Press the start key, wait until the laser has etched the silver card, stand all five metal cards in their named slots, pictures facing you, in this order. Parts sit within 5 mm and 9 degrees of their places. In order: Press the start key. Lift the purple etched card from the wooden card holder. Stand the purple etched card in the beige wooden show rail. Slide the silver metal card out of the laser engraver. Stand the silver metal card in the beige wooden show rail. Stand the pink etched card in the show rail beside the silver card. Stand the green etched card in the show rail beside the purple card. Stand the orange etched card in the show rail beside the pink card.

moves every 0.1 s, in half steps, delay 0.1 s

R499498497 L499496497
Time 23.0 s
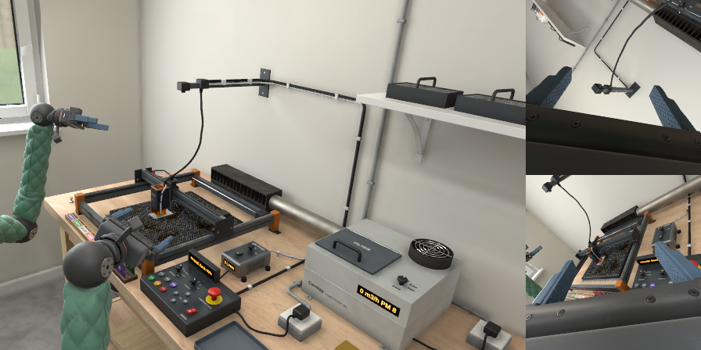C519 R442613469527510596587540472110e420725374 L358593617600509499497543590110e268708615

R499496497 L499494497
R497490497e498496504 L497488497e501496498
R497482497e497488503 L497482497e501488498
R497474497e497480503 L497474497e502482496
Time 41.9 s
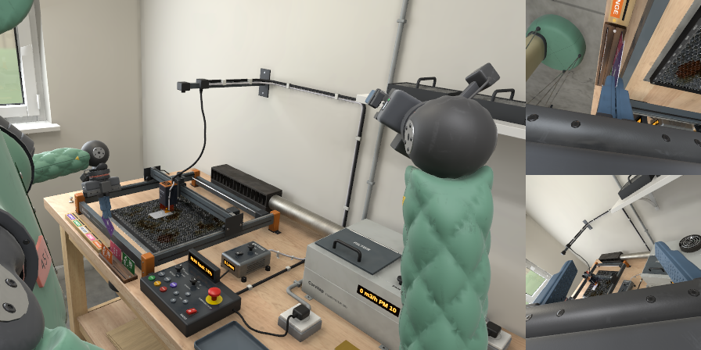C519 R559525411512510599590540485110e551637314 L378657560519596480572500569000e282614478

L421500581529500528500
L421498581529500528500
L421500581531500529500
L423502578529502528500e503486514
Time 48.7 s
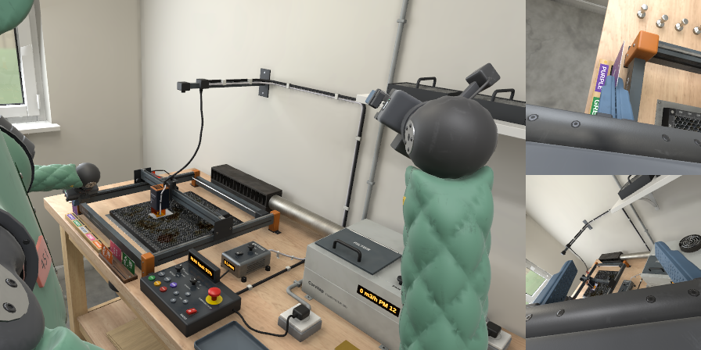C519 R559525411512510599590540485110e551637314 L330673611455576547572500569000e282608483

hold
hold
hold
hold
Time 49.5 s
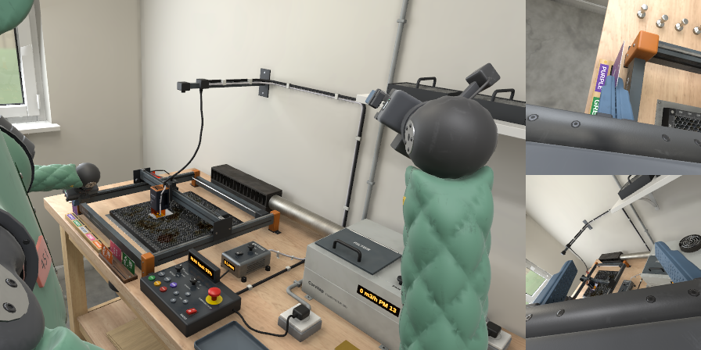C519 R559525411512510599590540485110e551637314 L330673611455576547572500569000e282608483

hold
hold
hold
hold
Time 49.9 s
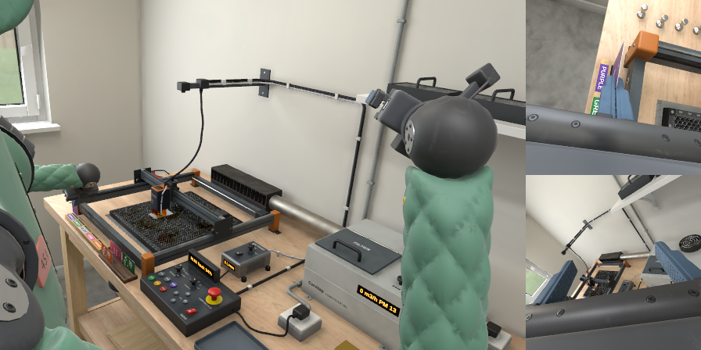C519 R559525411512510599590540485110e551637314 L330673611455576547572500569000e282608483

hold
hold
hold
hold
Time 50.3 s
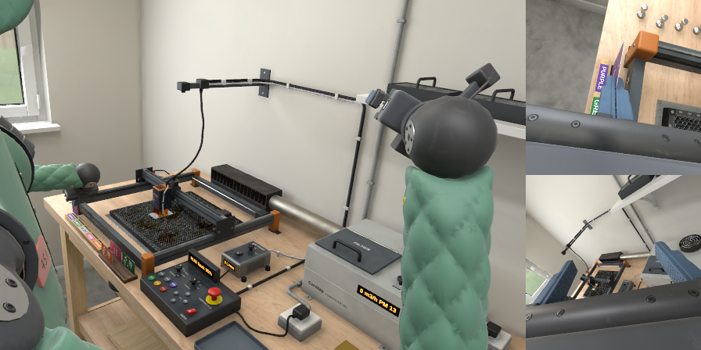C519 R559525411512510599590540485110e551637314 L330673611455576547572500569000e282608483

hold
hold
hold
hold
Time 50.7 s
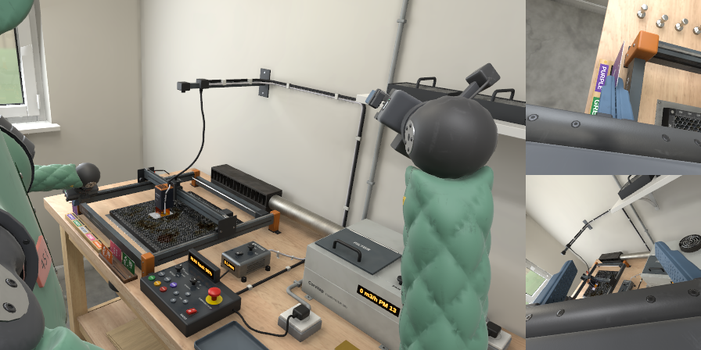C519 R559525411512510599590540485110e551637314 L330673611455576547572500569000e282608483

hold
hold
hold
hold
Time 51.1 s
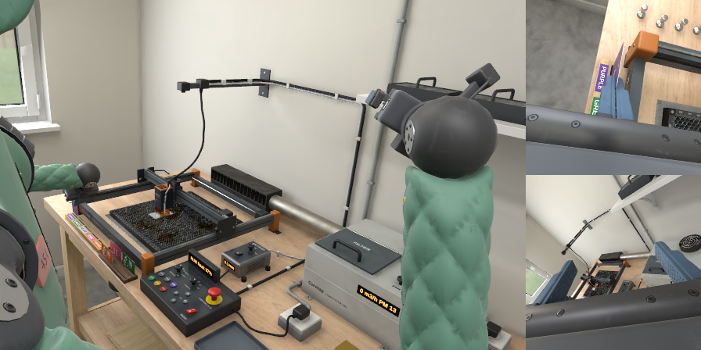C519 R559525411512510599590540485110e551637314 L330673611455576547572500569000e282608483

hold
hold
hold
hold
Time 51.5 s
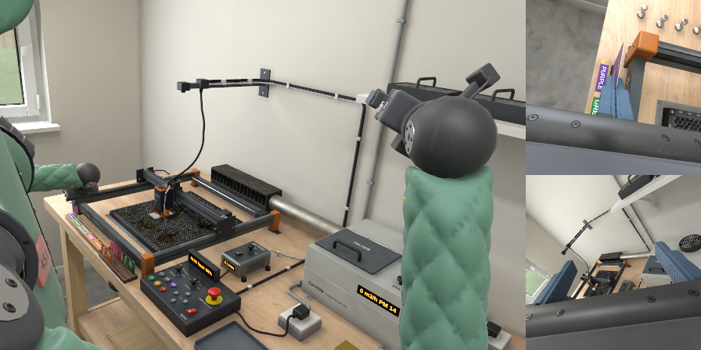C519 R559525411512510599590540485110e551637314 L330673611455576547572500569000e282608483

hold
hold
hold
hold
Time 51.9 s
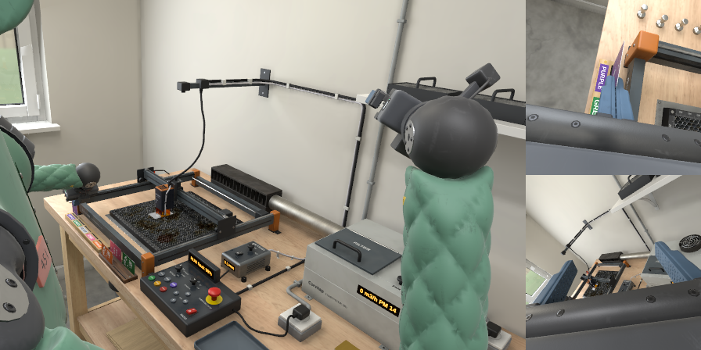C519 R559525411512510599590540485110e551637314 L330673611455576547572500569000e282608483

hold
hold
hold
hold
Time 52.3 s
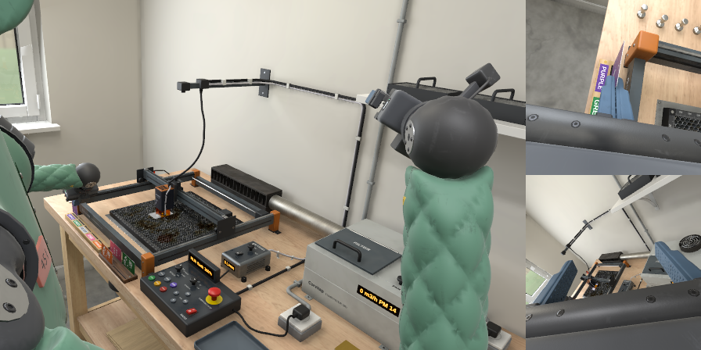C519 R559525411512510599590540485110e551637314 L330673611455576547572500569000e282608483

hold
hold
hold
hold
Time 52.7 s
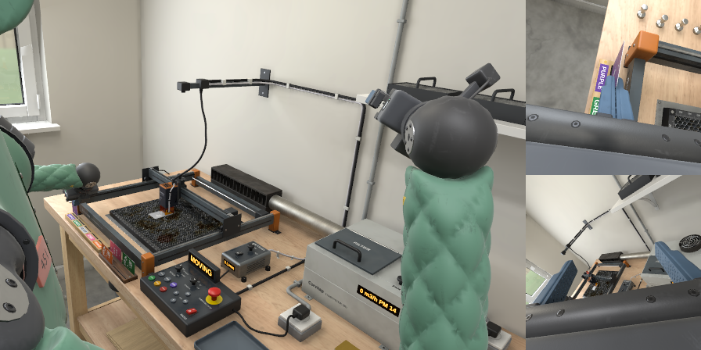C519 R559525411512510599590540485110e551637314 L330673611455576547572500569000e282608483

hold
hold
hold
hold
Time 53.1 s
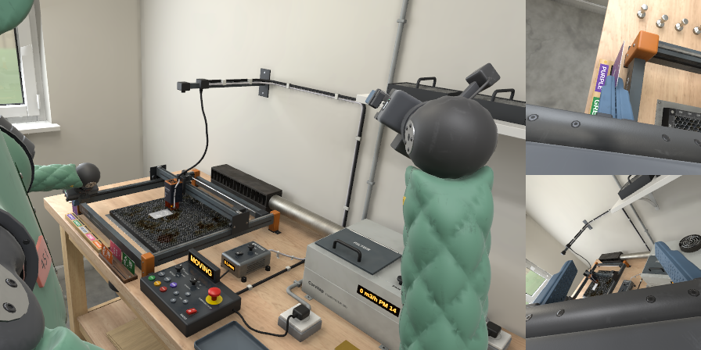C519 R559525411512510599590540485110e551637314 L330673611455576547572500569000e282608483

hold
hold
hold
hold
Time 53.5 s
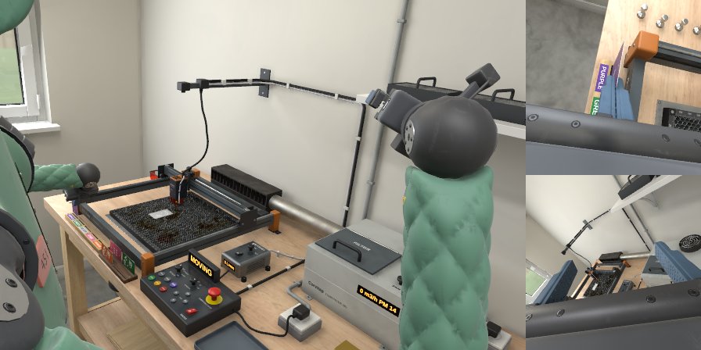C519 R559525411512510599590540485110e551637314 L330673611455576547572500569000e282608483

hold
hold
hold
hold
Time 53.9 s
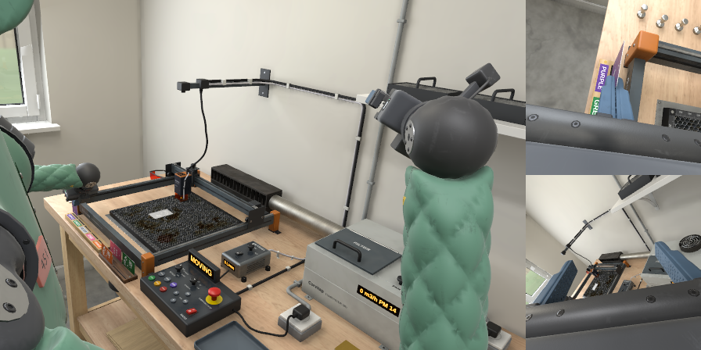C519 R559525411512510599590540485110e551637314 L330673611455576547572500569000e282608483

hold
hold
hold
hold
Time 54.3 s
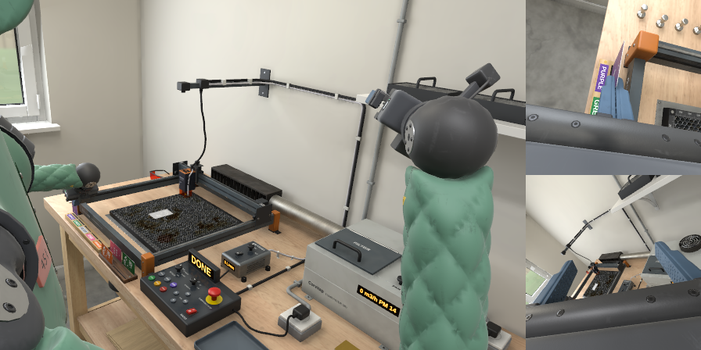C519 R559525411512510599590540485110e551637314 L330673611455576547572500569000e282608483

hold
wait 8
L499500497
L496504498
L496508498
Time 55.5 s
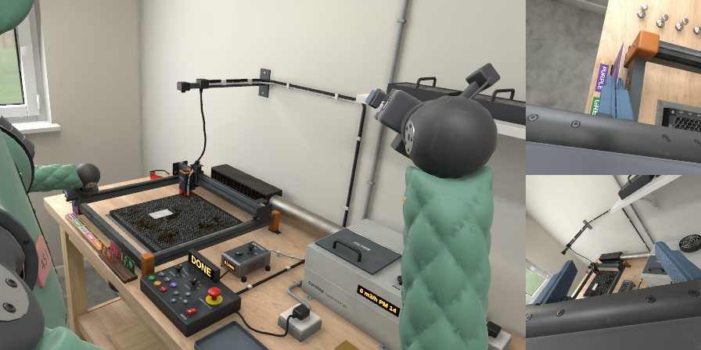C519 R559525411512510599590540485110e551637314 L330674611455576547572500569000e282608483

L499510497
L499510497
L499510497
L499510497
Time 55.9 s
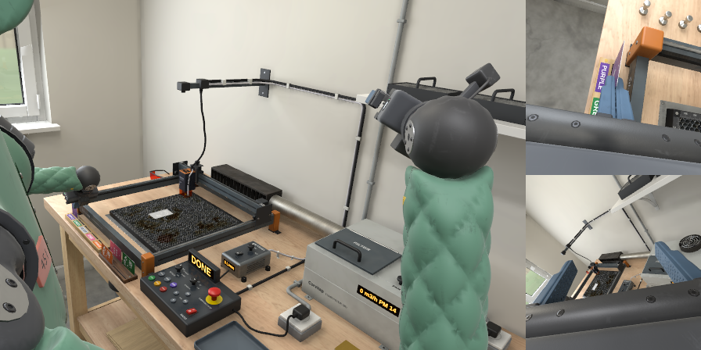C519 R559525411512510599590540485110e551637314 L329677611455576547572500569000e282609484

L499510497
L499504497
hold
hold
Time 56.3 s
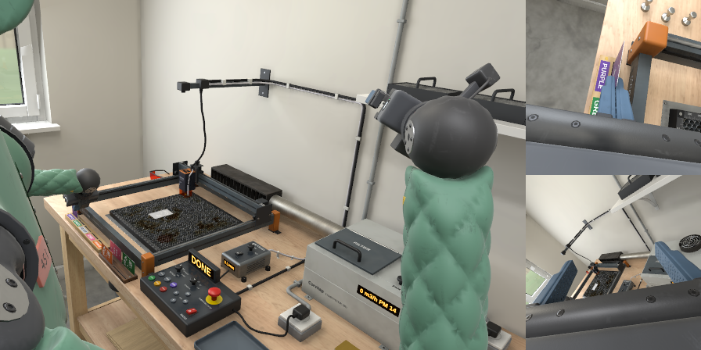C519 R559525411512510599590540485110e551637314 L329679611455576547572500569000e283609484

L499496497500500500515
hold
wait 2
L500488496
L502452495500490496500e506502507
